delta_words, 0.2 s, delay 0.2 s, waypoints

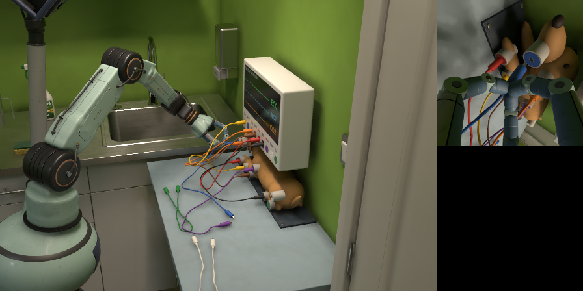R 19 788 1682, 77 63 -10, 50 -69 -52, 0, tips 0 -10 134, 5 2 131, -7 6 134. Camera 887, 0 43 90, 100 1 0

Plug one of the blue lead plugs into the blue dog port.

R right 6 up 3 away 5 cw 6 tipright 1 close 1t500509494i492496494m511492491
